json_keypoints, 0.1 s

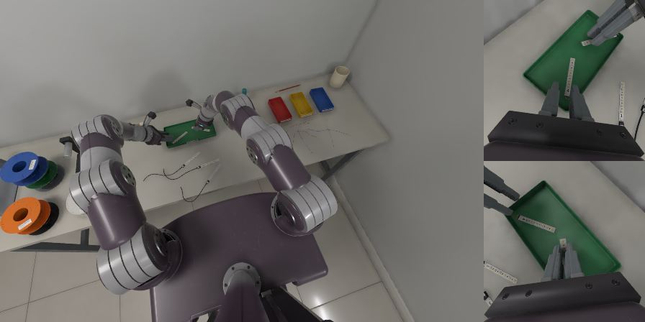R 639 32 44, 25 46 -85, 88 -48 0, 11. L 613 179 52, 30 -50 -81, -85 -52 0, 23. Camera 4 -17 850, 42 -13 -90, -29 -96 0
{"right": {"points": [608.2, -22.8, 145.8, 625.0, 39.7, 43.6, 652.2, 24.8, 43.7]}, "left": {"points": [576.7, 238.3, 149.8, 594.6, 167.3, 52.3, 631.3, 189.7, 52.3]}}

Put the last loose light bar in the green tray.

{"right": {"points": [606.6, -23.5, 131.8, 628.8, 36.9, 30.0, 646.3, 27.2, 30.1]}}
